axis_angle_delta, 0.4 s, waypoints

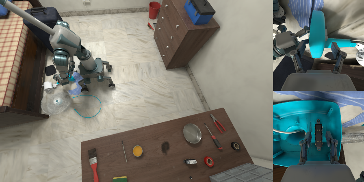R 450 -75 95, 56 37 -74, -51 86 4, 45. L 467 -35 166, -5 -48 -88, 81 49 -31, 79. Base. Camera -362 965 1640, -15 -35 -92, -97 22 7

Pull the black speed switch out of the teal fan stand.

right position: 0.3 0.2 -0.1; rotation: -0.68 0.71 -0.20 0.1
left position: 0.0 -0.2 -0.2; rotation: 0.86 -0.51 0.02 0.4
base: 0.0 0.0 0.0
